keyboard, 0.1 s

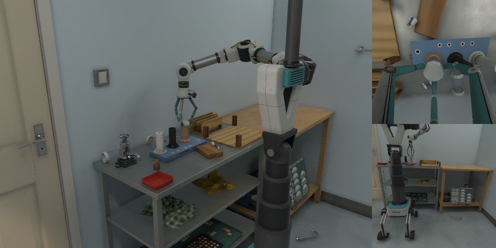R -18 546 1746, -1 100 1, -97 0 -25, 52, tips 0 -34 198, 28 17 199, -27 16 199. Base. Camera 1506, 0 30 95, 100 1 0

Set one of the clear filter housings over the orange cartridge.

> x15 thumb 0 -3 1 index 4 3 1 middle -3 3 1
